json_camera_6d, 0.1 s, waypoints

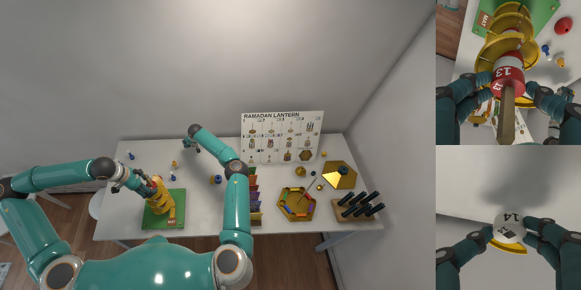R -139 -15 1261, -16 20 97, -92 33 -22, 33, tips 0 -25 145, 12 25 147, -12 25 147. L -270 162 903, 37 38 85, -46 -71 53, 39, tips 0 29 145, 12 -27 147, -12 -27 147. Base. Camera 1112, -1 -57 -82
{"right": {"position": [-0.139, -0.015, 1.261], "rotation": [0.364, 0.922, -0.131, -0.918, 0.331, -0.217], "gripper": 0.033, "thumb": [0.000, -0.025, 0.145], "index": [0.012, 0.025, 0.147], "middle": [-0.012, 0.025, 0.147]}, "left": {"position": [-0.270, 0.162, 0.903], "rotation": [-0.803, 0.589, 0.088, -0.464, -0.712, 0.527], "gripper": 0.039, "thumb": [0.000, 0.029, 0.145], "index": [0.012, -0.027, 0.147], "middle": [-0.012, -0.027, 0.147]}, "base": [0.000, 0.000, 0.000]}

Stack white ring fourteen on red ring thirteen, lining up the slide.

{"right": {"position": [-0.154, -0.032, 1.171], "rotation": [0.436, 0.893, -0.110, -0.880, 0.397, -0.262], "gripper": 0.019, "thumb": [0.000, -0.008, 0.139], "index": [0.012, 0.011, 0.142], "middle": [-0.012, 0.009, 0.142]}, "left": {"position": [-0.275, 0.157, 0.893], "rotation": [-0.803, 0.589, 0.087, -0.465, -0.711, 0.527], "gripper": 0.052, "thumb": [0.000, 0.034, 0.145], "index": [0.012, -0.034, 0.147], "middle": [-0.012, -0.035, 0.147]}, "base": [0.000, 0.000, 0.000]}
